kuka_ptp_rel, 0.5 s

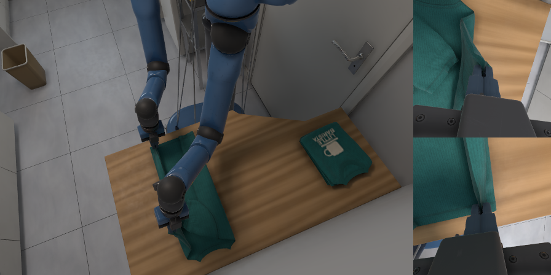R joints -47 14 106 -5 -110 -23, 405 107 40, 18 7 -98, 91 -38 15, 4. L joints 23 24 105 0 -109 46, 567 426 125, 32 15 -93, 89 -38 25, 4. Torso joints 612. Base. Camera 520 592 987, -28 -33 -90, -71 70 -4

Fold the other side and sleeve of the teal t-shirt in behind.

R: PTP_REL {A1 -0.65, A2 -0.14, A3 -0.11, A4 -0.55, A5 0.01, A6 0.39}
R: GRIP(6.0)
L: PTP_REL {A1 4.05, A2 -3.14, A3 2.29, A4 5.35, A5 1.32, A6 -1.30}
L: GRIP(0.0)
